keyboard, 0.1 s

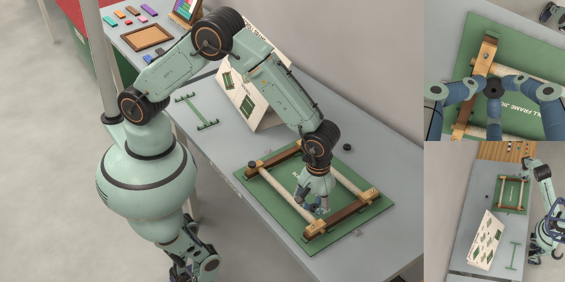R 196 936 753, 0 100 1, -37 0 93, 21, tips 0 -19 146, 15 9 146, -17 9 146. Base. Camera 1047, -6 66 75, 100 10 0

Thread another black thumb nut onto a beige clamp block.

> a3 f8 s7 x15
